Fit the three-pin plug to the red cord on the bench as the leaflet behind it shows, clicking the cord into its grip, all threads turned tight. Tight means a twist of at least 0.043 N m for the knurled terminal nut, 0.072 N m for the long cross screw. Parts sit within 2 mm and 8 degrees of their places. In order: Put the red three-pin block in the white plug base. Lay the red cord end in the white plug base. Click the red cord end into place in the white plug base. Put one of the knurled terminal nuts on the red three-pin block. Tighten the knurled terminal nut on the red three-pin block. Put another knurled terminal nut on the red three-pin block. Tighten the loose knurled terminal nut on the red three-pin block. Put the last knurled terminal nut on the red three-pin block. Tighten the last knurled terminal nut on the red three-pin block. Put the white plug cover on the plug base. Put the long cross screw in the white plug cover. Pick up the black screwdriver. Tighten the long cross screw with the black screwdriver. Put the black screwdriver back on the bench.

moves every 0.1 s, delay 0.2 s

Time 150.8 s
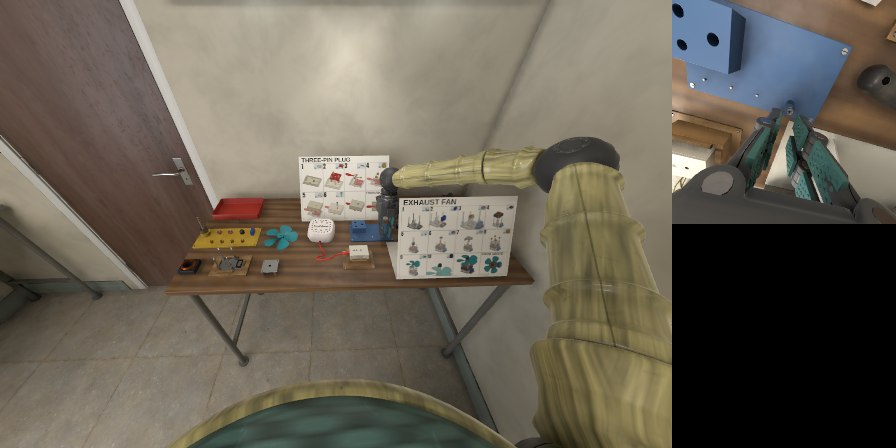C541 R553665424501598479600500504018e617552350

R500502500
hold
R500500500500500500482
R499499500
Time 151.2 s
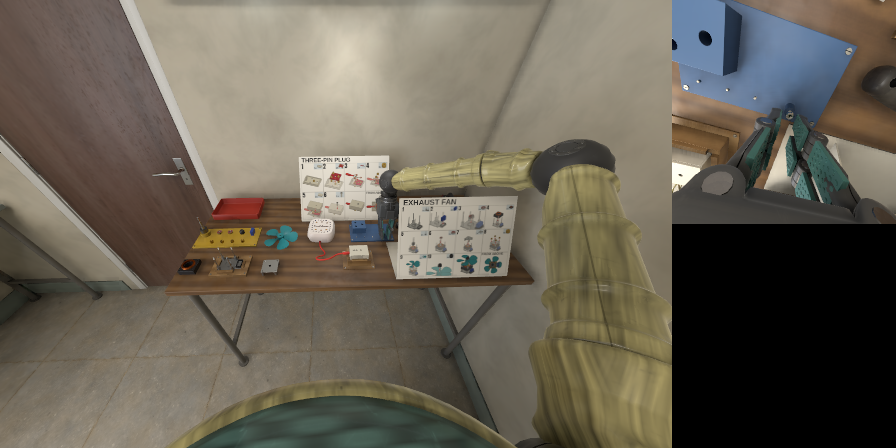C541 R553667424501598479600500504018e617554350

hold
hold
hold
hold
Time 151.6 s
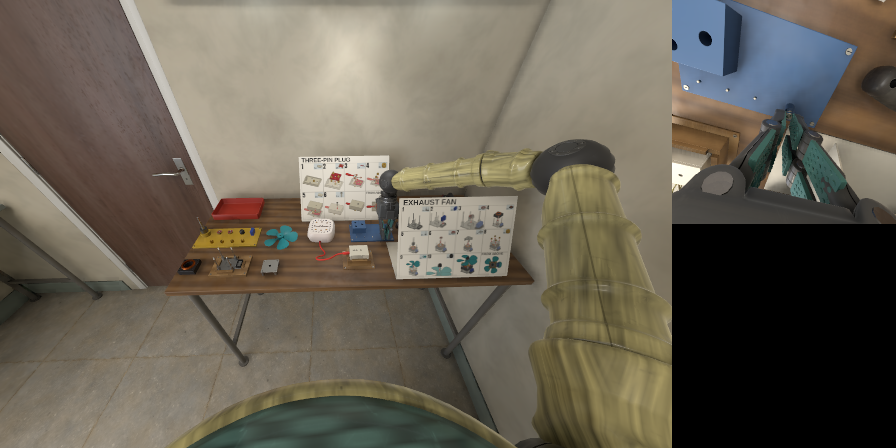C541 R553667424501598479600500504008e617554350

R500496499
R500492499
R499484500
R498477500
R491467499
R481464496
